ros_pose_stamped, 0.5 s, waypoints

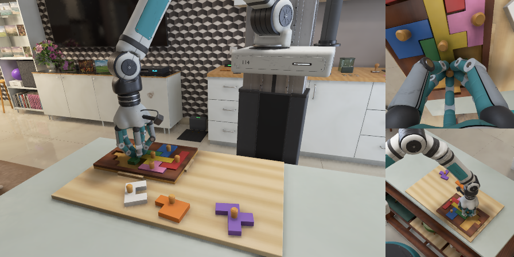R 549 -250 46, -2 0 -100, 57 -82 -1, 15, tips 0 -15 146, 14 -5 146, 9 12 146, -9 13 146, -15 -4 146. Camera 1006 219 376, -79 -47 -38, -50 87 -3
pose: {position: {x: 0.5491, y: -0.2500, z: 0.0463}, orientation: {x: -0.955, y: -0.297, z: 0.009, w: 0.003}}
gripper: {position: 0.0150}
thumb: {thumb_x: 0.0000, thumb_y: -0.0155, thumb_z: 0.1462}
index: {index_x: 0.0139, index_y: -0.0045, index_z: 0.1459}
middle: {middle_x: 0.0092, middle_y: 0.0123, middle_z: 0.1459}
ring: {ring_x: -0.0092, ring_y: 0.0127, ring_z: 0.1462}
little: {little_x: -0.0146, little_y: -0.0043, little_z: 0.1463}

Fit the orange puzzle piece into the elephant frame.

pose: {position: {x: 0.5525, y: -0.2433, z: 0.0716}, orientation: {x: -0.955, y: -0.297, z: 0.009, w: 0.004}}
gripper: {position: 0.0411}
thumb: {thumb_x: 0.0000, thumb_y: -0.0278, thumb_z: 0.1467}
index: {index_x: 0.0276, index_y: -0.0091, index_z: 0.1468}
middle: {middle_x: 0.0174, middle_y: 0.0237, middle_z: 0.1462}
ring: {ring_x: -0.0158, ring_y: 0.0220, ring_z: 0.1466}
little: {little_x: -0.0265, little_y: -0.0089, little_z: 0.1468}
